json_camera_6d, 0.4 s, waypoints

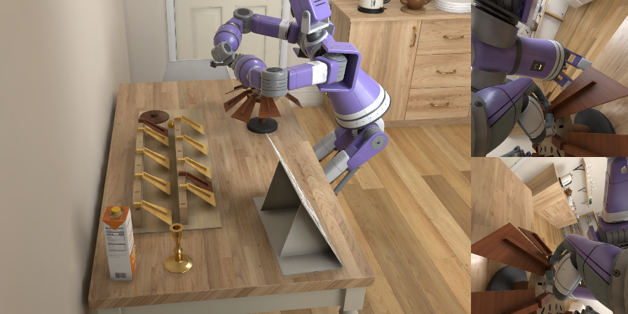R 78 -315 2462, 42 88 20, 61 -44 66, 1, tips 18 34 106, 19 57 108, 7 45 63, -10 43 55. L 130 -273 2378, 0 48 88, -99 12 -7, 2, tips 17 -35 106, 18 -57 108, 7 -45 63, -10 -43 56. Base. Camera 1147, 1 -86 -50
{"right": {"position": [0.078, -0.315, 2.462], "rotation": [-0.672, 0.155, 0.724, 0.608, -0.442, 0.660], "gripper": 0.001, "thumb": [0.018, 0.034, 0.106], "index": [0.019, 0.057, 0.108], "middle": [0.007, 0.045, 0.063], "ring": [-0.010, 0.043, 0.055]}, "left": {"position": [0.130, -0.273, 2.378], "rotation": [0.139, 0.869, -0.475, -0.990, 0.122, -0.067], "gripper": 0.002, "thumb": [0.017, -0.035, 0.106], "index": [0.018, -0.057, 0.108], "middle": [0.007, -0.045, 0.063], "ring": [-0.010, -0.043, 0.056]}, "base": [0.000, 0.000, 0.000]}

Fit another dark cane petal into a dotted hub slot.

{"right": {"position": [0.078, -0.311, 2.464], "rotation": [-0.673, 0.154, 0.724, 0.608, -0.442, 0.660], "gripper": 0.000, "thumb": [0.020, 0.052, 0.096], "index": [0.022, 0.039, 0.096], "middle": [0.007, 0.045, 0.063], "ring": [-0.010, 0.043, 0.055]}, "left": {"position": [0.130, -0.265, 2.382], "rotation": [0.141, 0.868, -0.476, -0.990, 0.123, -0.067], "gripper": 0.000, "thumb": [0.019, -0.052, 0.096], "index": [0.022, -0.040, 0.096], "middle": [0.007, -0.046, 0.063], "ring": [-0.010, -0.043, 0.056]}, "base": [0.000, 0.000, 0.000]}
